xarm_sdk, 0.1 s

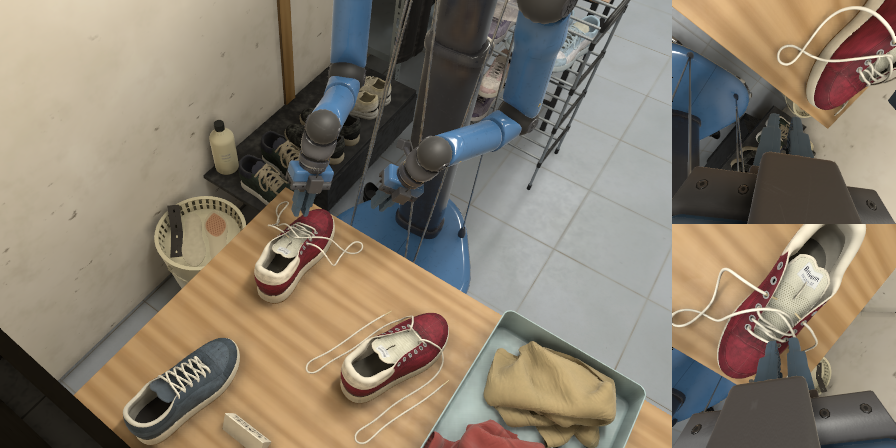R 493 -91 941, 38 -3 -92, 72 -61 32, 13. L 359 48 921, 19 -43 -88, 47 -75 47, 13. Base. Camera 1162 424 2039, -50 -31 -81, -55 84 2
right.set_servo_cartesian([492.6, -91.2, 940.5, 160.8, -11.9, 54.1])
right.set_gripper_position(114)
left.set_servo_cartesian([358.5, 48.4, 921.5, 152.1, 3.4, 30.1])
left.set_gripper_position(114)
base.move(0.0, 0.0, 0.0)

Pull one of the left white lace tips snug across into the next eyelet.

right.set_servo_cartesian([503.8, -70.0, 936.1, 155.9, -5.3, 73.8])
left.set_servo_cartesian([358.8, 48.3, 921.3, 152.2, 3.5, 30.2])
base.move(0.0, 0.1, 0.0)
